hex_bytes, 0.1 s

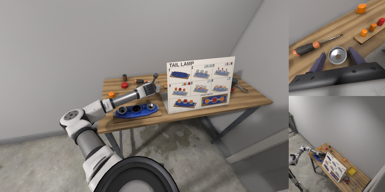R 67 511 601, 19 58 79, 97 0 -24, 74. Base. Camera 538, 0 71 70, 100 0 0

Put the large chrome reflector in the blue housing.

800800800800800800857800800800
